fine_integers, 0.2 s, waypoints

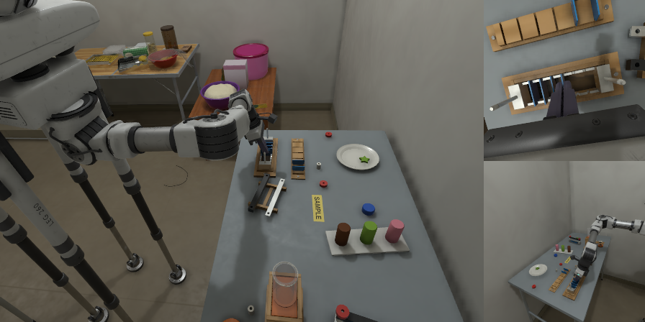R 596 398 45, 33 6 -94, 21 -98 1, 1. Base. Camera 859 -423 736, -31 69 -65, 94 34 -9
59596,39779,4529,-30530,-3310,-5348,117,0,0,0

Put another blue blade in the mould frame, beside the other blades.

59597,39780,3830,-30517,-3375,-5506,35,-6,9,1
